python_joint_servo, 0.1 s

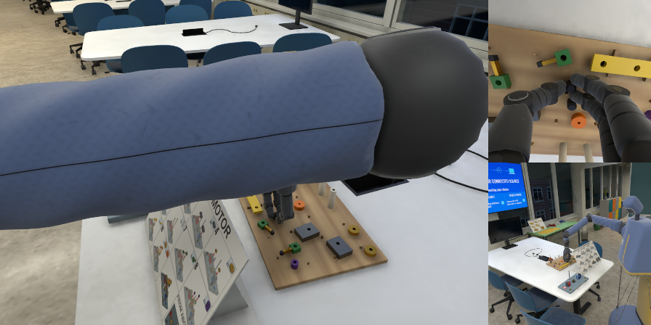R joints 103 57 -121 102 -68 3 83, 737 -449 36, 3 3 -100, 64 76 4, 4, tips 0 -16 176, 15 10 178, -15 11 178. Torso joints 620. Base. Camera 123 -710 650, 71 42 -56, 51 -86 -1
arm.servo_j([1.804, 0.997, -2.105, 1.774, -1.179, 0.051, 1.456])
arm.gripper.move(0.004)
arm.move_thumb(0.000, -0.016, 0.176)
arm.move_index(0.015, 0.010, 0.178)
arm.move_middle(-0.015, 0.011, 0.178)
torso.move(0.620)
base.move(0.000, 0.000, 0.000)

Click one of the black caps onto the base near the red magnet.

arm.servo_j([1.830, 0.997, -2.103, 1.786, -1.194, 0.064, 1.467])
arm.gripper.move(0.000)
arm.move_thumb(0.000, -0.004, 0.171)
arm.move_index(0.015, 0.002, 0.175)
arm.move_middle(-0.015, 0.002, 0.175)
